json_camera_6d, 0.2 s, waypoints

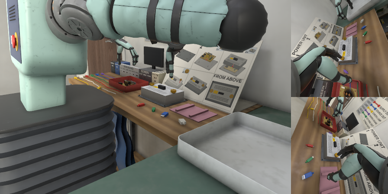R 91 -89 782, 1 95 31, 3 -31 95, 59, tips 13 3 104, 20 75 105, 5 75 105. L -88 -162 1011, 1 95 32, -97 -7 25, 60, tips 13 -3 105, 20 -76 106, 5 -76 106. Base. Camera 1144, -1 -95 -32
{"right": {"position": [0.091, -0.089, 0.782], "rotation": [-0.999, 0.000, 0.033, 0.032, -0.314, 0.949], "gripper": 0.059, "thumb": [0.013, 0.003, 0.104], "index": [0.020, 0.075, 0.105], "middle": [0.005, 0.075, 0.105]}, "left": {"position": [-0.088, -0.162, 1.011], "rotation": [-0.257, 0.309, -0.916, -0.966, -0.070, 0.247], "gripper": 0.060, "thumb": [0.013, -0.003, 0.105], "index": [0.020, -0.076, 0.106], "middle": [0.005, -0.076, 0.106]}, "base": [0.000, 0.000, 0.000]}

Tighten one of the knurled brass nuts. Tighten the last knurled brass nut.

{"done": true}
